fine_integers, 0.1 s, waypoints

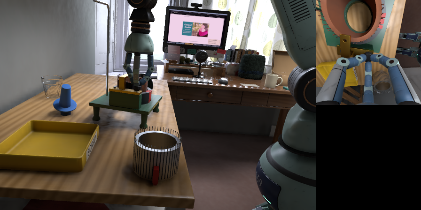R 439 -147 160, 0 0 -100, -84 55 0, 12, tips 0 -14 147, 12 7 147, -12 7 147. Base. Camera 386 611 320, -2 -95 -30, -100 0 8
43851,-14708,15957,14915,-27630,-15,1168,0,-1437,14666,1174,712,14668,-1171,654,14668,0,0,0

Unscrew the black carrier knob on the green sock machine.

43847,-14739,15314,15080,-27526,55,1790,0,-1481,14696,1767,607,14868,-1667,1055,14864,-31,-4,0
